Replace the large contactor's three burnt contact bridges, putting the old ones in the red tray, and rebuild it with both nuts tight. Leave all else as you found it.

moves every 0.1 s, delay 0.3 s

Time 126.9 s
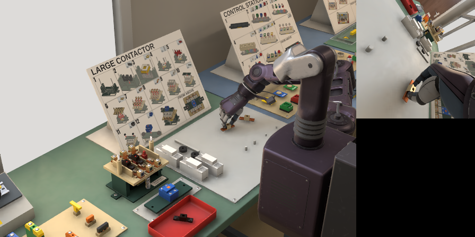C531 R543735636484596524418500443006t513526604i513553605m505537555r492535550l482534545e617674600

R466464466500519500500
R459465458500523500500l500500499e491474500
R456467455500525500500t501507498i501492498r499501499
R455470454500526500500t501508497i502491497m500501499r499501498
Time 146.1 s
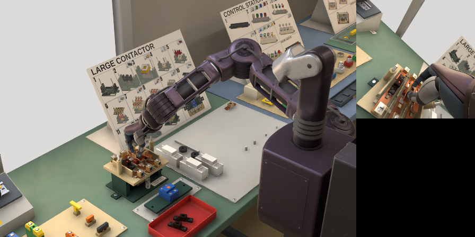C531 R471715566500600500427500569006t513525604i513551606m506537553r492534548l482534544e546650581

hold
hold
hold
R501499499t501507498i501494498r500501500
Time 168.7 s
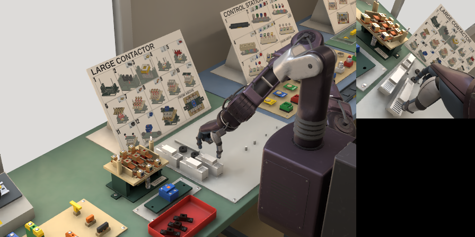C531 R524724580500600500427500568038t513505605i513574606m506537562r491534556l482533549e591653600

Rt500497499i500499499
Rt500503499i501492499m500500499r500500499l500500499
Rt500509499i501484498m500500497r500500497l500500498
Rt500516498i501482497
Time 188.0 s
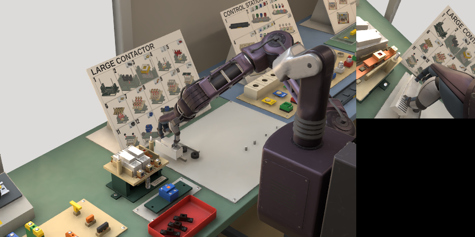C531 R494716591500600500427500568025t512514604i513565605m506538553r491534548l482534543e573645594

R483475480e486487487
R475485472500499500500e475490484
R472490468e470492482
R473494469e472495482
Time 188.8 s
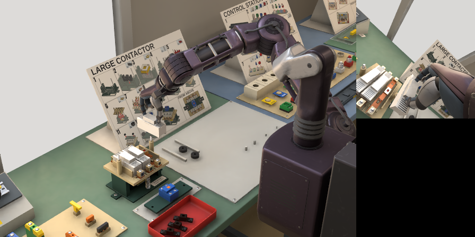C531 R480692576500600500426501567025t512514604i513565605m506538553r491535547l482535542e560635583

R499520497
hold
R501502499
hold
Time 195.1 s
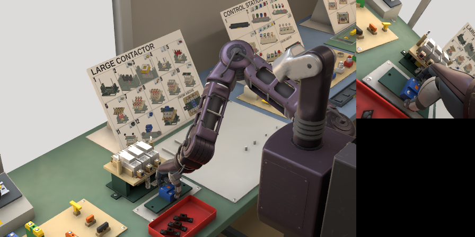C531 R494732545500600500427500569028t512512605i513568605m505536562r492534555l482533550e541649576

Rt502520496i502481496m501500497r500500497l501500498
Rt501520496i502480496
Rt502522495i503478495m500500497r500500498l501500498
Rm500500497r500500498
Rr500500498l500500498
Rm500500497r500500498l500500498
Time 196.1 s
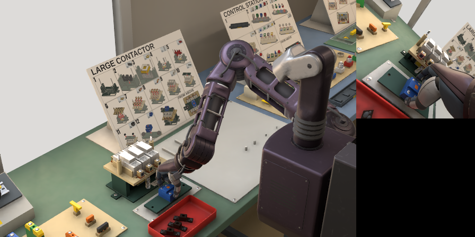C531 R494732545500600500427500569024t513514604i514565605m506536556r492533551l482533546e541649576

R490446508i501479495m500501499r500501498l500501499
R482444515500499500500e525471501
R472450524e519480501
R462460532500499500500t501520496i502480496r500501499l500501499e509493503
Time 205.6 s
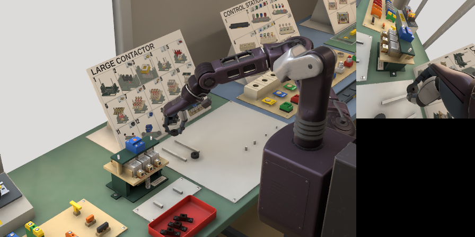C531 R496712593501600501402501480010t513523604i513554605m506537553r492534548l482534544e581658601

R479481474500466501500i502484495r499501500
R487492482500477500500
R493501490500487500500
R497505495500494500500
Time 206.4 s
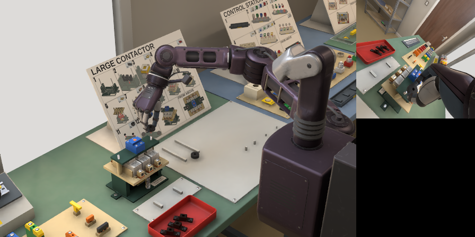C531 R482701577500600500443500418011t513523604i513555605m506538552r491536547l482535543e558661594

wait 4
R501501498
R501502498
R500504498
R500504499
R500504499
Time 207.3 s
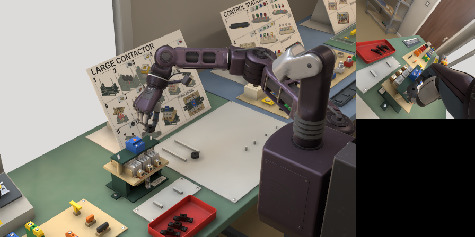C531 R482701577500600500443500418011t513523604i513555605m506538552r491536547l482535543e559662594

R500504499
R500505498
R500505498t501515495
R500504498
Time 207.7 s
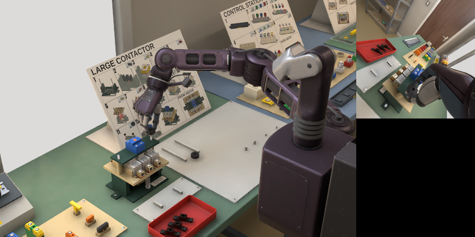C531 R482703578500600500443500418011t513523604i513555605m506538552r491536547l482535543e559663594

R500504499
R500504499
R500503499
hold
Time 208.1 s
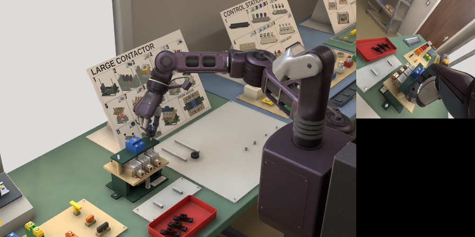C531 R482705577500600500443500418011t513523604i513555605m506538552r491536547l482535543e559664594

hold
hold
R500500499500523500500e518490507
R500500499501546500500
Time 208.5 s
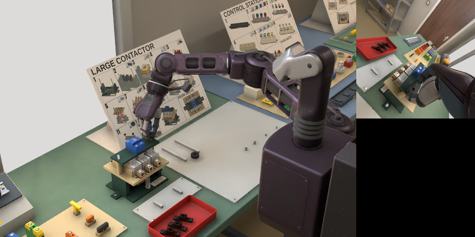C531 R482706577500600500443500418011t513524604i513555605m506538552r491536547l482535543e559664594

R501499499500555501500e529461503
R500500499500552501500
R500499500500549501500e505445481
R500499500500546500500
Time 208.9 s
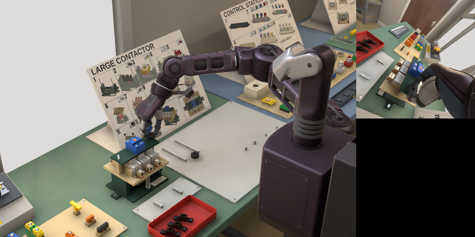C531 R482706577501600501411501454011t512523604i513554605m506538552r491536547l482535543e567656596

R501500500500544500500e490465478
R501500499500548500500e486487486
R501500500500555500500
R500500500500560500500t501515496i503483494
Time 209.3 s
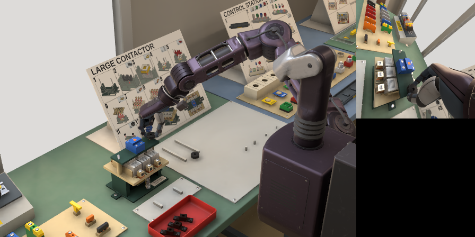C531 R482706577501600500401501515011t512523604i513555605m506538552r491536547l482535543e566638588

R500499500501562500500
R501500499501562500500
R501500499500559500500t500515496i502486495e461500464
R501500499500527500500t501507498i501494498
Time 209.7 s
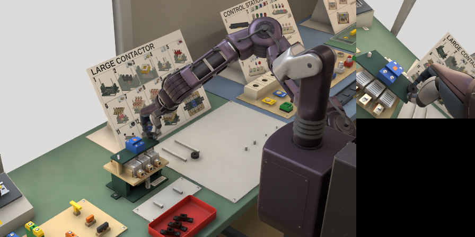C531 R482706578500600500441500581011t513523604i513554605m506538552r491536547l482535543e555635580

R501500499501482500500t501500500i500501500
R502500499500450500500t502497500i500503500e534504534
R502500499500440500500t500499500i500501500
R500501499499439500500t499498500i500502500
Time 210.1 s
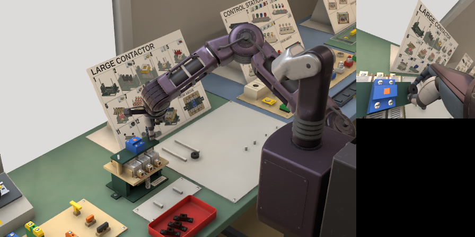C531 R482707578501600500474500597012t512522604i513555605m506538552r491536547l482535543e548634573

R499500498499439500500e537516532
R500500498500443501500i500501500
R500499498500448501500t500499500
R499499498499452501500i500501500m500500501r500500501l500500501e514542524
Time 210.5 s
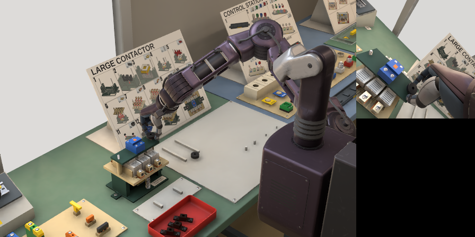C531 R482707578502600500412501547016t513520604i513558605m506538552r491536547l482535543e563640588

R499499498499451501500e506558523
R500501500500450500500t500502500i500498500m500498507r500498506l501498505
R501501500501446500500t500505500i500496500m499498509r500498508l501498507
R500500498501443500500i500495500
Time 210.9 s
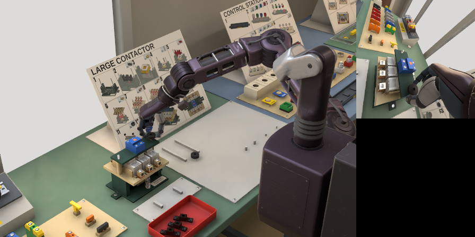C531 R482707577500600500402500480018t512519604i513559605m506538553r491536548l481535543e569655597

R500500498500473501500t500504500i500500499
R500500498500517501500t500504500i500500499
R502499499501546500500t501505499i501494499
R502498498500552501500t501510497i501487497m500500498r500500498l500500498e521465502
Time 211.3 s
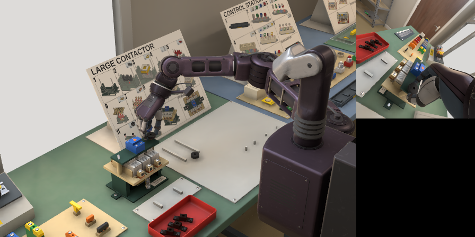C531 R482707578501600500434501425012t513522604i513558606m505536561r491534555l482533550e562666597

R500499498500551501500t503514496i503480495l501500498
R499500498500550500500t502513496m501500497r500500497
R500499499500549500500t502514496m501500497l501500498
R500499499500552500500r500500498
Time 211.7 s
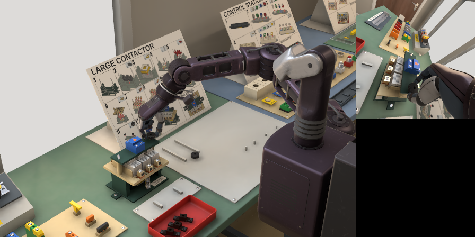C531 R482707578500600500404500474010t512524604i513557605m505536561r491534555l482533549e568660598

R500500499501557500500t504515496i501484495m500500497r500500498l500500498
R500500498501560500500t504513496i501486495r500500498l500500498e465482473
R500500498500561500500t504515495i501484494m500500497r500500498e459473460
R500500499500561500500r500500498l500501498e457470450
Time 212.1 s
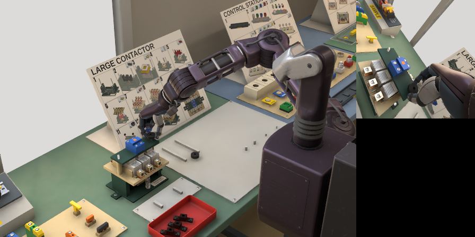C531 R482707578501600500414501551010t511524604i514555605m506536557r491534552l483533547e563646591

R501499499501558500500t502513496i501487496l500500499e459475446
R500499499501523501500t500506499i501495499m500500501e483484471
R500499499501479500500t499500500i501501500r500500501l500500501
R502499500500448500500t500497500i501503500l500500501e535504535
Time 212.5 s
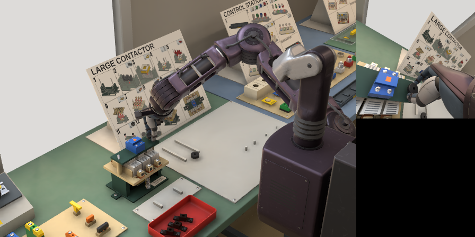C531 R482707578501600500480501598010t513523604i513554605m506536554r492533550l482533545e547636574

R501499500500440500500t500501500i501500500
R500500499499439500500t500499500i501501500
R500500497499439500500t500499500i500501500e536516532
R500499498500442501500
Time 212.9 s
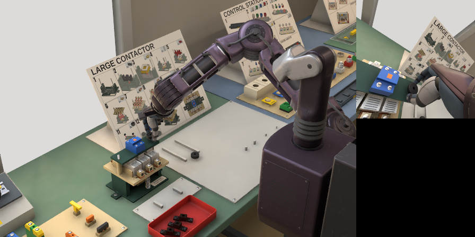C531 R482707578501600500437500577014t512521604i513558605m506536555r492533550l482533545e556636581

R499498499500448501500
R498499498499451501500e513544524
R499499498499451501500e506560523
R501500500500450500500t500504500i499497500m499500507r500500505l501500505
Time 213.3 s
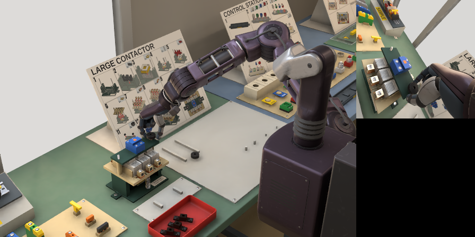C531 R482707578501600501400501510015t512520604i513559605m506536555r492533551l482533546e567644592

R501500501500446500500t500505500i499496500
R500500498500445500500t500505500i499501500
R500500497500476501500t500504500m500501502l500500501
R500500498501520501500t500504499i501493499
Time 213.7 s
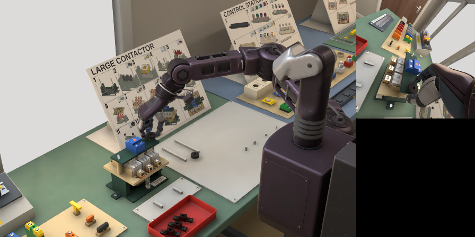C531 R482707578501600500412501453013t512522604i513559605m505536559r492533553l482533548e568660598

R501499499501548501500t501511497i502487497m500500498r500500498l500500498e527475508
R501499498500552501500t502516495i503482495m500500497
R500499498500550500500r500500497l501500498e510460494
R500499497500548500500t504515495i502483495m500500497l501500498
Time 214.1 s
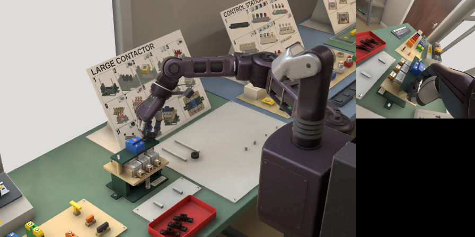C531 R482707578500600500413501450010t511524604i513558605m505536562r492533555l482533550e567663598

R501499497501549500500t505515495r500500498
R500499497501552500500m500500497r500500498l500500498
R500499498501557500500t506515495r500500498l500500498
R499499498501560501500e465484474
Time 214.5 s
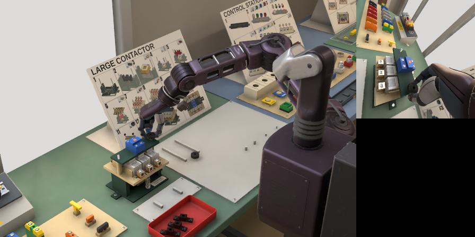C531 R482708578501600500401501516009t510525604i513556605m505536558r492533552l483533547e568650594

R499499498501561500500m500500498r500500498l500501498e458474460
R499499498501561500500e455473451
R499499498502558499500t504514496i502487496m500500498e457476446
R499499499502524500500t502506499i501495499m500500501e480482467
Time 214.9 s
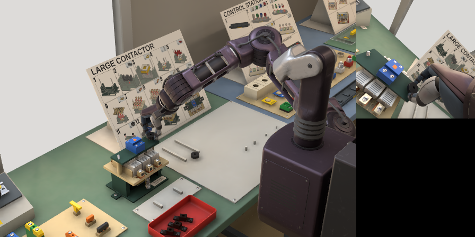C531 R483708578500600499443501582009t511524604i513556605m505536556r492533550l482533545e555642584

R499499499501480500500t500499500i500501500r500500501l500499501
R500499500500449500500t501497500i500502500e534503533
R500499500500440500500t501500500i500499500
R500500500500439500500t500498500i500501500
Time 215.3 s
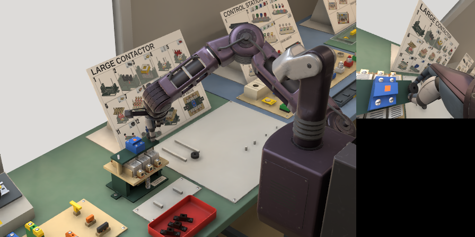C531 R482708577500600500472500596011t511524604i512558605m505536555r492533549l482534544e548634573

R501500499500440500500e536516531
R500499499500443501500t499499500
R500499499500448501500
R499499499500451501500t499499500e513543524
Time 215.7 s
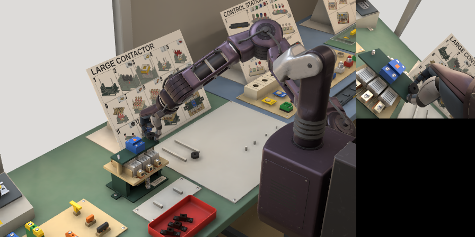C531 R482708577501600500411501545014t512521604i512559605m505536556r492533550l482533545e563639588

R499499499500452501500t500499500m500500503r500500502l500500501e503557522
R500500500500450500500t501504500i500496500m500500507r500501506l500500505e493564515
R500500501500446500500t501505500i500495500r500501505
R500501499500443500500t501505500i500495500
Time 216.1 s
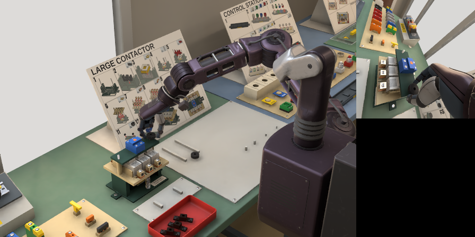C531 R482707577500600500403500478015t511520604i512559605m505536556r492533550l482533545e569655597

R500499497500458501500t501504500i500499500e473511489
R501499497500479501500t500505499i501493498
Rt500512496i502487496m500500498r500500498l501500498
Rt501517494i503482494m500500497
